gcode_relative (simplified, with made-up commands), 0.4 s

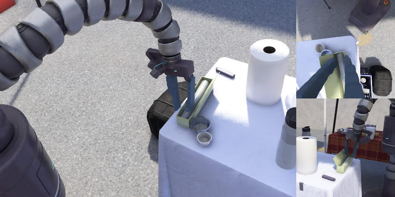R 591 223 65, -1 -27 -96, -76 63 -17, 36. Camera 459 -636 968, 2 72 -70, 98 -16 -13

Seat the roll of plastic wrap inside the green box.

G91 G1 X-17.9 Y2.1 Z62.0 A0.1 B-0.3 C0.0 S52.1
